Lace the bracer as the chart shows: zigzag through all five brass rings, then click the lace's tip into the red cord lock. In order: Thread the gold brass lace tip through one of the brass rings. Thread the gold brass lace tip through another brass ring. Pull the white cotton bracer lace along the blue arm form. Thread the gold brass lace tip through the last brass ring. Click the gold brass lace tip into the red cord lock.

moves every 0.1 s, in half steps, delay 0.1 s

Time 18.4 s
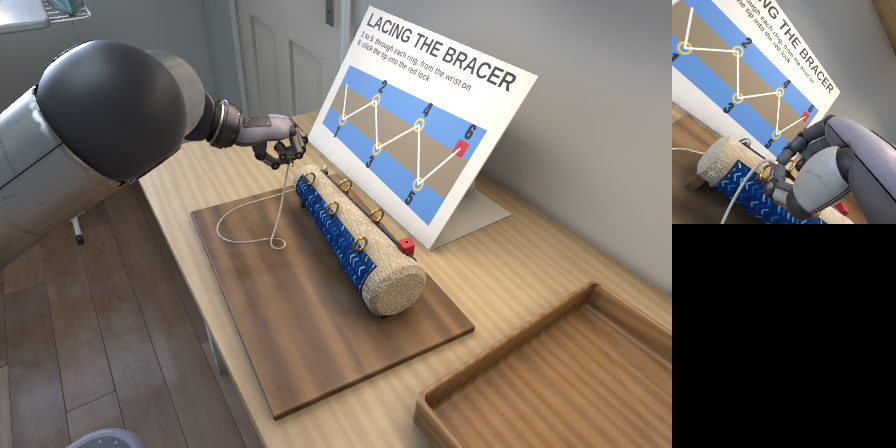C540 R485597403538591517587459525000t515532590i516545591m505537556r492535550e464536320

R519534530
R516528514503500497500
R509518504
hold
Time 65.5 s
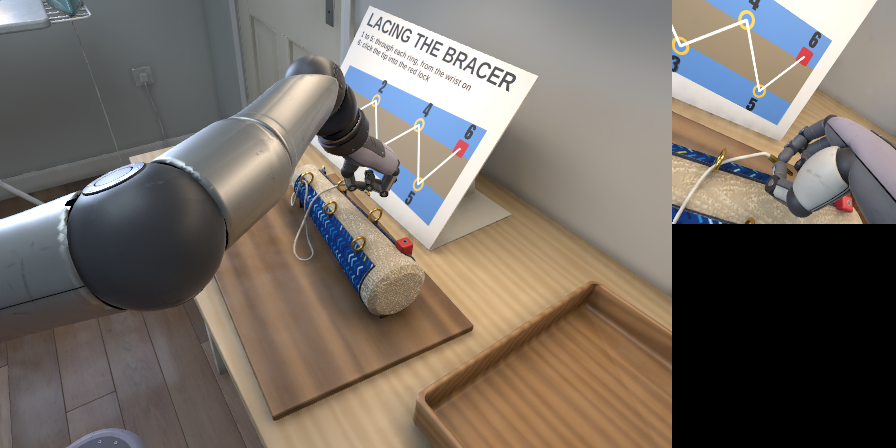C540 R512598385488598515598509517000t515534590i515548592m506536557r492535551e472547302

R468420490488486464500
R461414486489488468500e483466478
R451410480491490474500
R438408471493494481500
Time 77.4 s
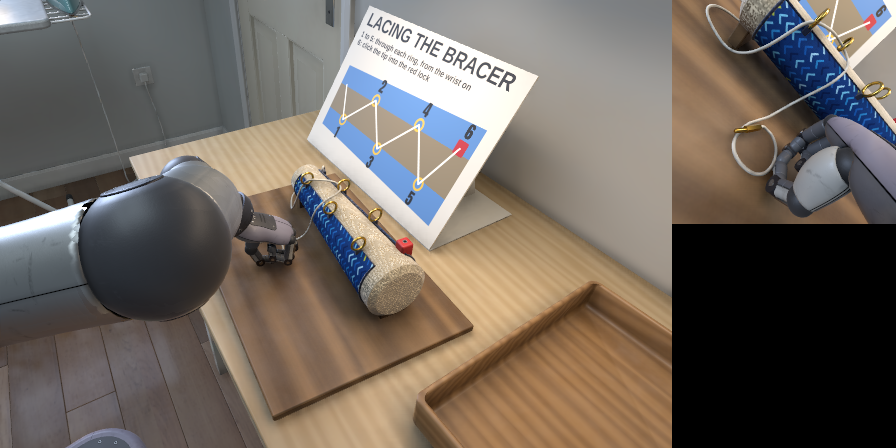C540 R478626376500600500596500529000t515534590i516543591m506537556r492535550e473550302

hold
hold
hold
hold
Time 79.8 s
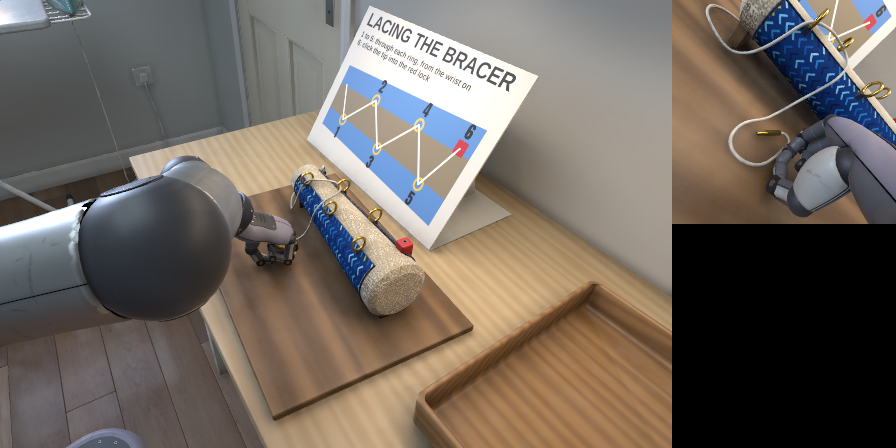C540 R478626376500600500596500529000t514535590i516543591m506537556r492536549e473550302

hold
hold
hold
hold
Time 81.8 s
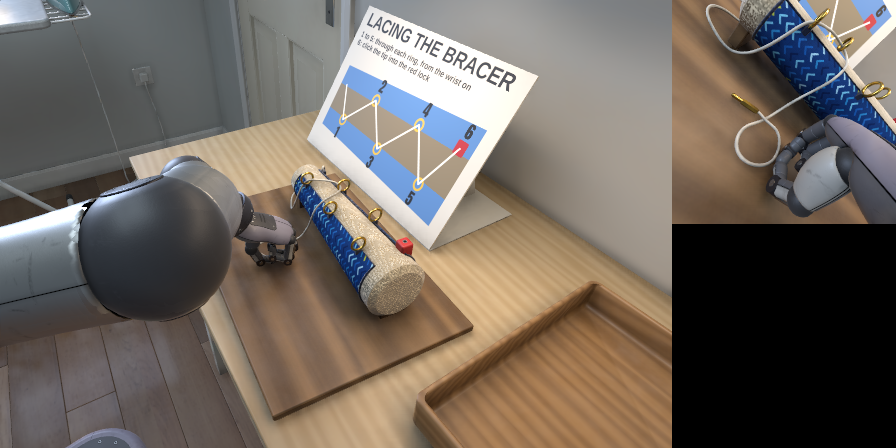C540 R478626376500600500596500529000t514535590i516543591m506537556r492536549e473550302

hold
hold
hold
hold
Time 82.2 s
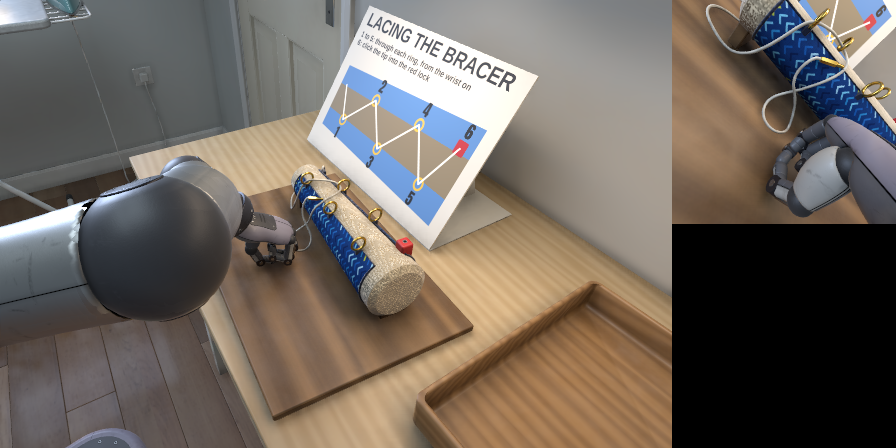C540 R478626376500600500596500529000t514535590i516543591m506537556r492536549e473550302

hold
hold
hold
hold
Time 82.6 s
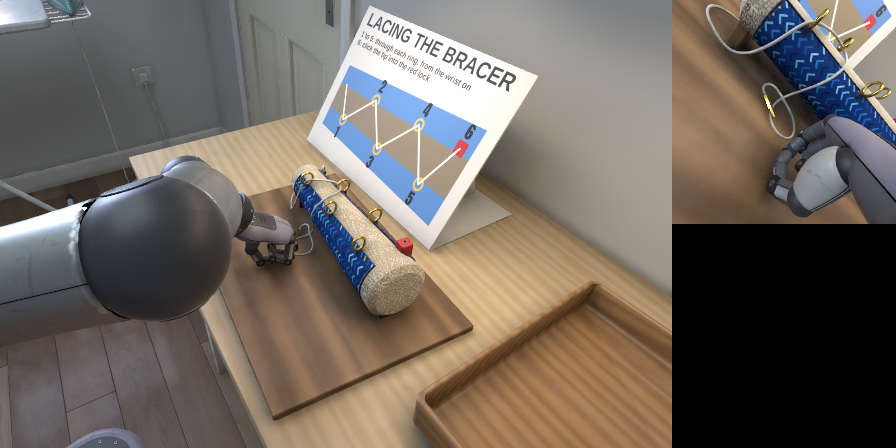C540 R478626376500600500596500529000t514535590i516543591m506537556r492536549e473550302

hold
hold
hold
hold
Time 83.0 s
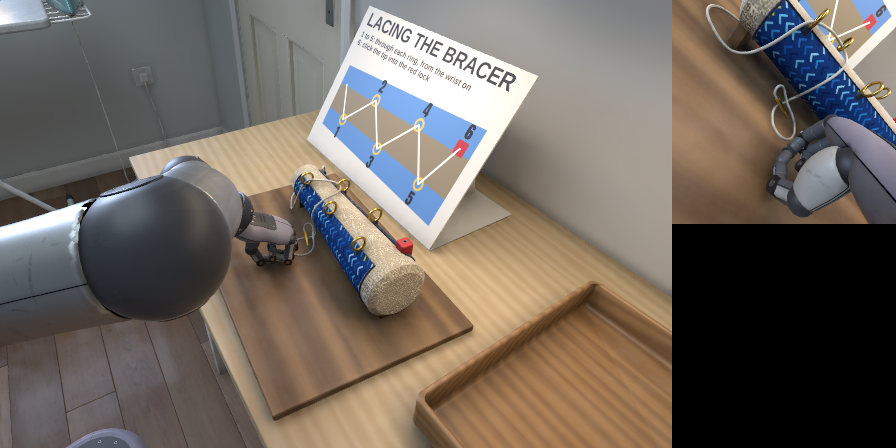C540 R478626376500600500596500529000t514535590i516543591m506537556r492536549e473550302

hold
hold
hold
hold
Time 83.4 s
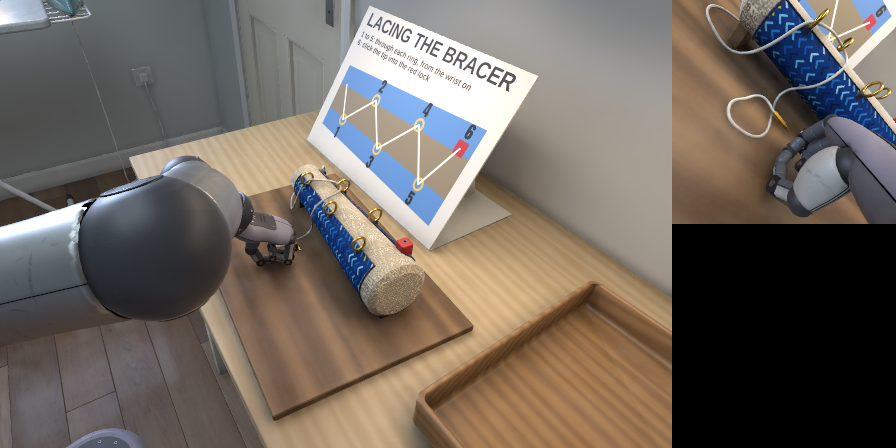C540 R478626376500600500596500529000t514535590i516543591m506537556r492536549e473550302

hold
hold
hold
hold
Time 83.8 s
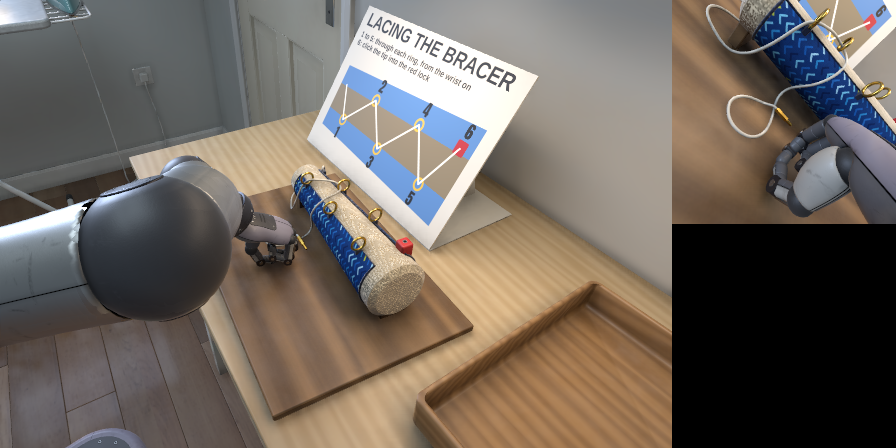C540 R478626376500600500596500529000t514535590i516543591m506537556r492536549e473550302

hold
hold
hold
hold
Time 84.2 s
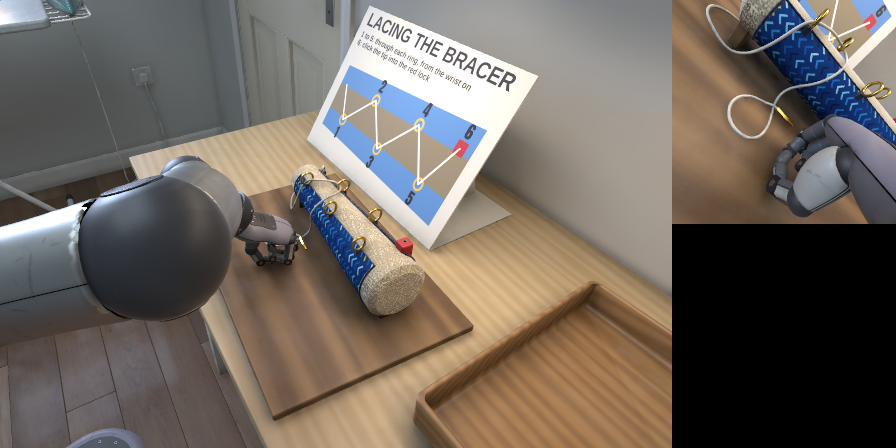C540 R478626376500600500596500529000t514535590i516543591m506537556r492536549e473550302

hold
hold
hold
hold
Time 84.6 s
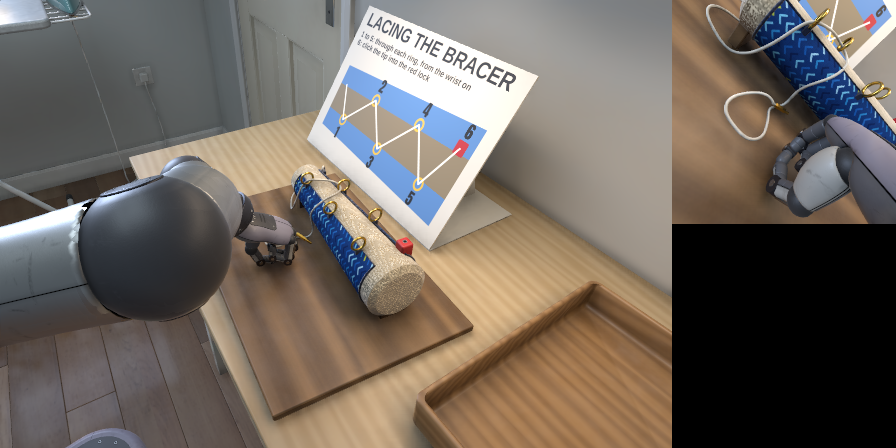C540 R478626376500600500596500529000t514535590i516543591m506537556r492536549e473550302

hold
hold
hold
hold
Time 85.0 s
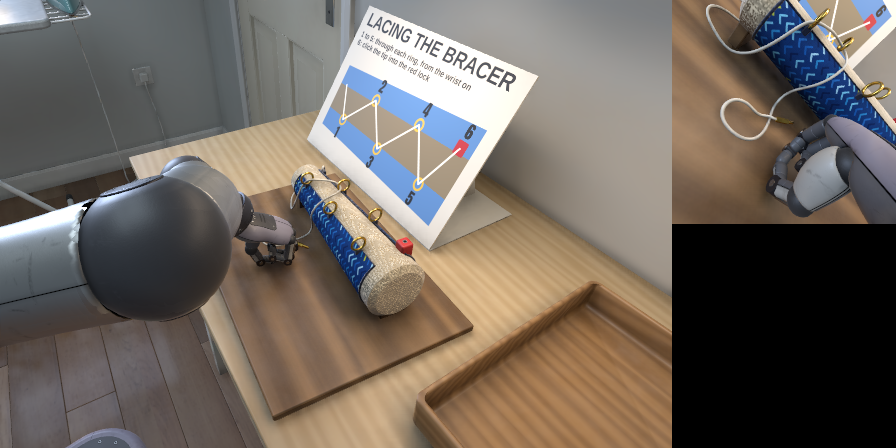C540 R478626376500600500596500529000t514535590i516543591m506537556r492536549e473550302

hold
R493480498
R489460497t501500499i500501500m500500501r500499502
R486434502t500494500i499506500m500500504r500499504
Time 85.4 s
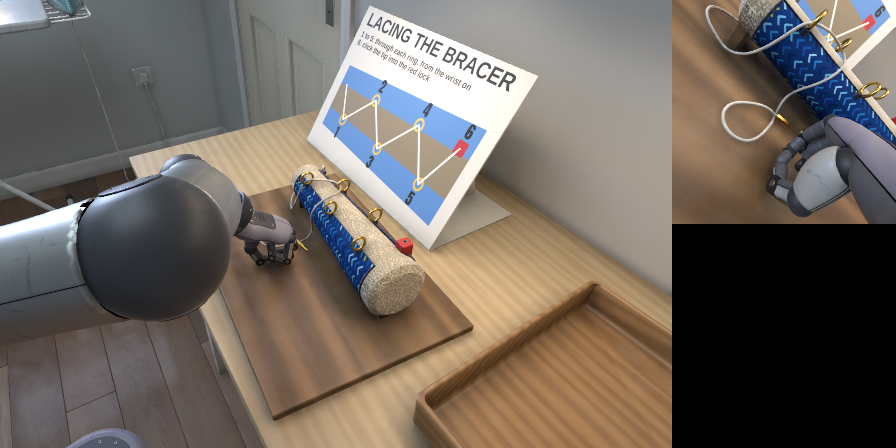C540 R478625375500600500596500528000t514535590i516544591m506537556r492536549e473550302

R483422507t500491501i499510501r500499505
R484426511500498500500t500492501m499501503r500499504
R487442512m499500502
R492464508m500500503
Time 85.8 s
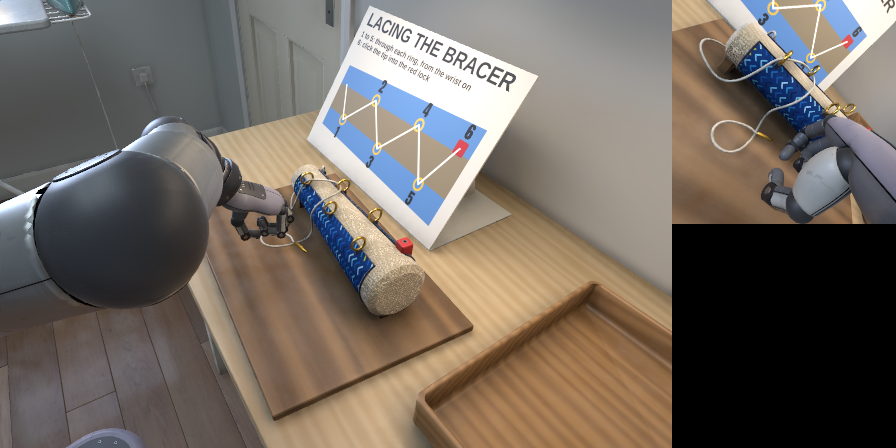C540 R475612376500600501596499529006t514526591i515553592m505537560r492534554e471544300

Rm500500502r500500501
Rm500500501
hold
hold
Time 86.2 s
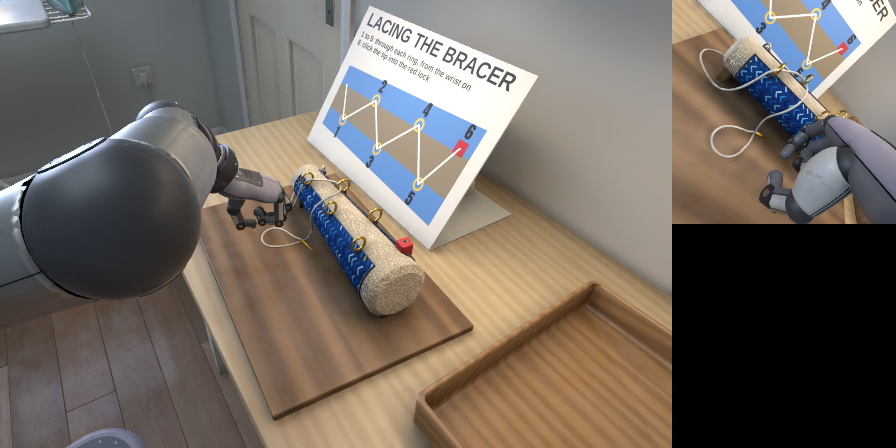C540 R475609377500600500596500529008t514525591i515554592m505537562r492534556e470542299

hold
hold
hold
hold
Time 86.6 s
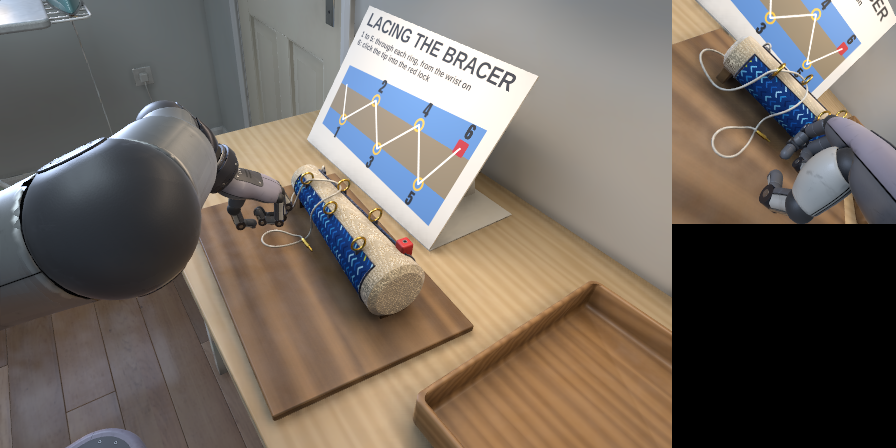C540 R475609377500600500596500529008t514525591i515554592m505537562r492534556e470542299

hold
hold
hold
hold
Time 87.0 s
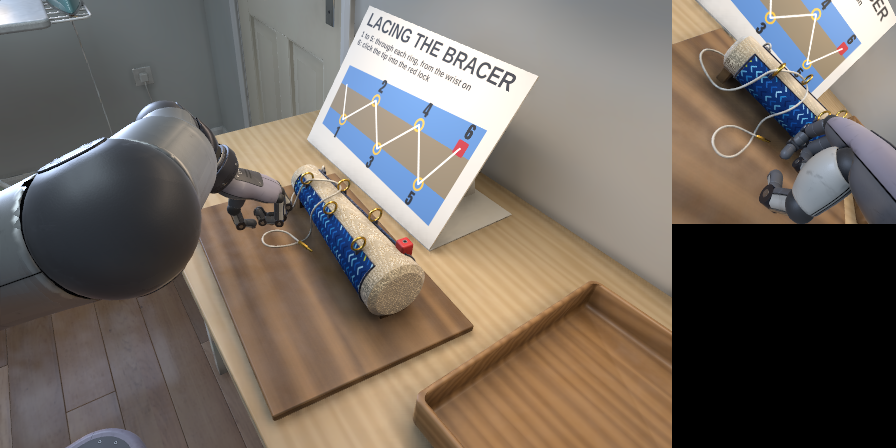C540 R475609377500600500596500529008t514525591i515554592m505537562r492534556e470542299

hold
hold
hold
hold
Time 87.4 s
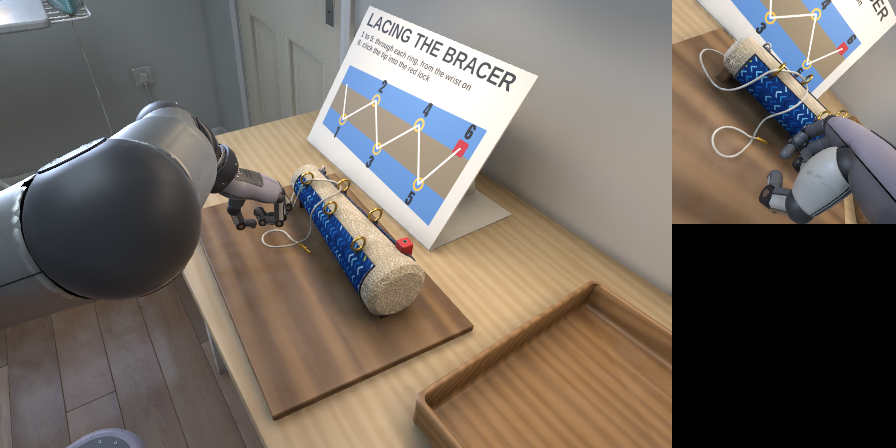C540 R475609377500600500596500529008t514525591i515554592m505537562r492534556e470542299

hold
hold
hold
hold
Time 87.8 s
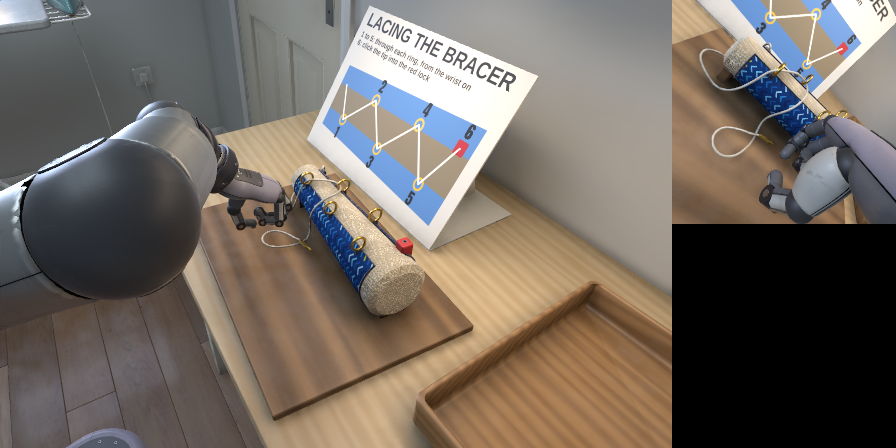C540 R475609377500600500596500529008t514525591i515554592m505537562r492534556e470542299

hold
hold
hold
hold
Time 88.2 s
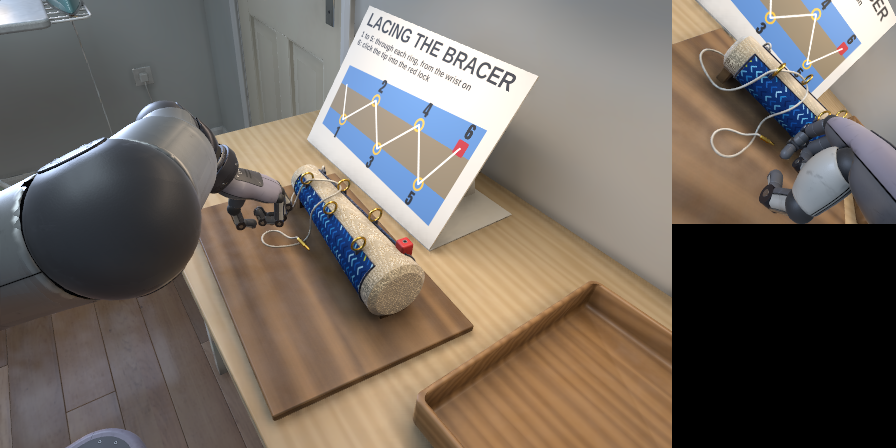C540 R475609377500600500596500529008t514525591i515554592m505537562r492534556e470542299

hold
hold
hold
hold
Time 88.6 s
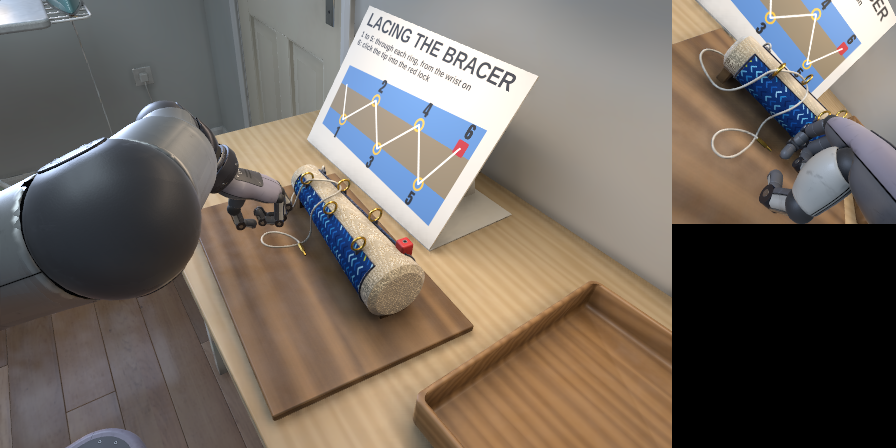C540 R475609377500600500596500529008t514525591i515554592m505537562r492534556e470542299

hold
hold
hold
hold
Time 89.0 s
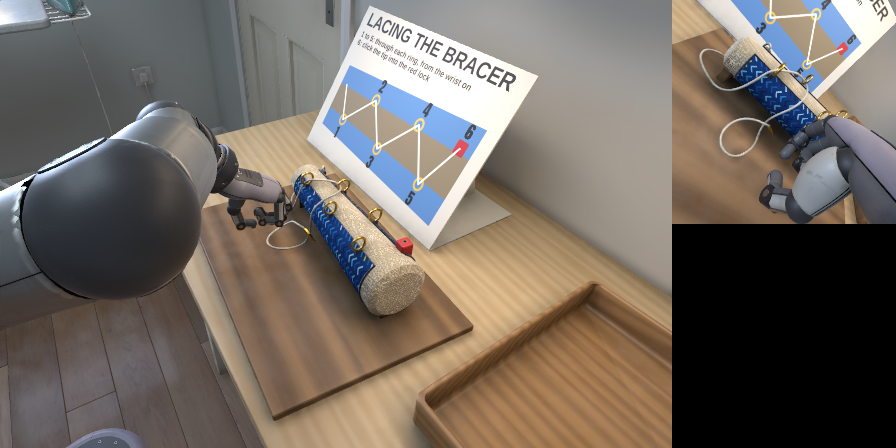C540 R475609377500600500596500529008t514525591i515554592m505537562r492534556e470542299

hold
hold
hold
hold
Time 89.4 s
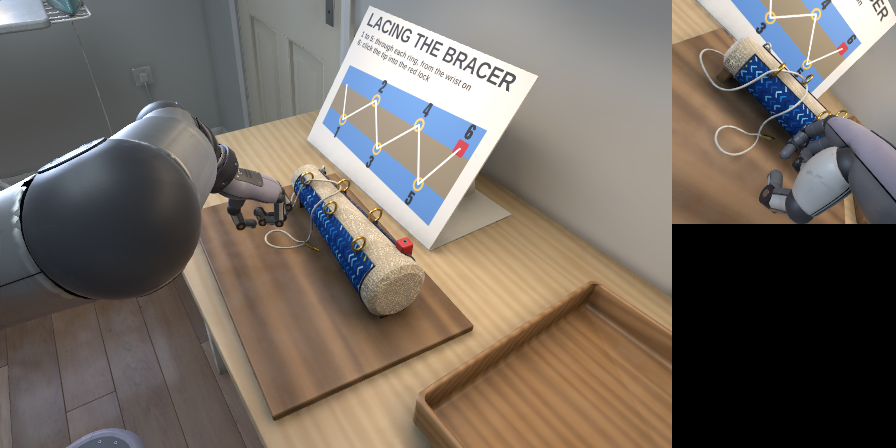C540 R475609377500600500596500529008t514525591i515554592m505537562r492534556e470542299

hold
hold
hold
hold
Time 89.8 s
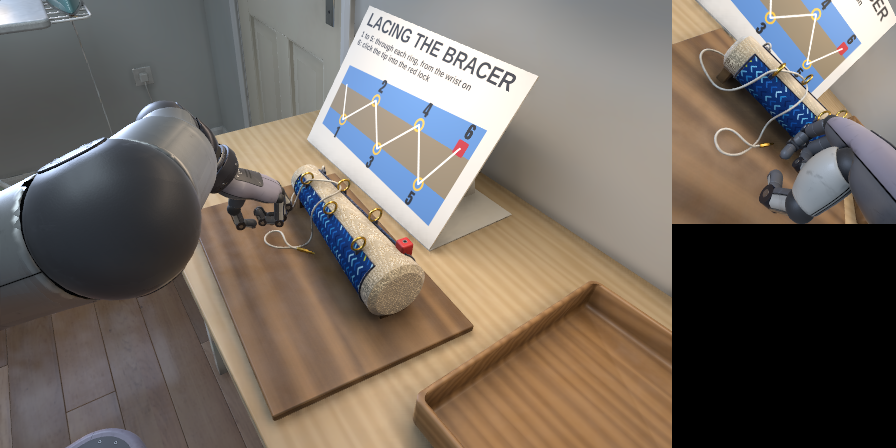C540 R475609377500600500596500529008t514525591i515554592m505537562r492534556e470542299

hold
hold
hold
hold
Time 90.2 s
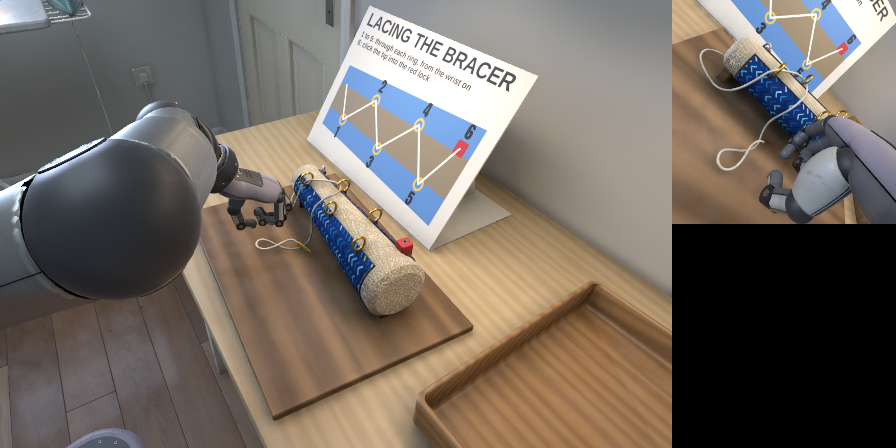C540 R475609377500600500596500529008t514525591i515554592m505537562r492534556e470542299

hold
hold
hold
hold
